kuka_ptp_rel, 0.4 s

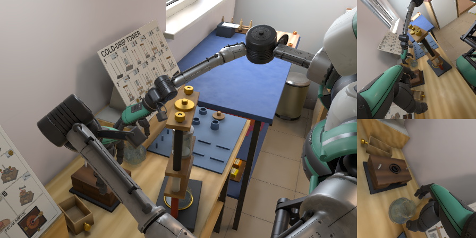R joints 103 21 -118 72 76 -37 32, 651 -58 903, 9 -15 -99, 86 51 0, 68, tips 15 5 124, 24 88 125, 6 89 125, -10 40 66, -21 40 59. L joints 91 66 -67 87 118 -88 -54, 490 297 1099, 0 0 -100, -20 98 0, 50, tips 15 -2 124, 15 -91 125, 6 -43 75, -10 -40 66, -22 -39 59. Torso joints 270. Base. Camera 186 704 1565, 31 -78 -55, -92 -40 4

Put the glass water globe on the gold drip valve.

R: PTP_REL {A1 -0.11, A2 -0.75, A3 -1.74, A4 -0.41, A5 -0.16, A6 1.50, A7 1.18}
R: GRIP(69.3)
L: PTP_REL {A1 0.15, A2 -0.04, A3 0.04, A4 -0.05, A5 0.01, A6 -0.12, A7 0.07}
L: GRIP(49.9)
SET_torso({t1 -1.0})
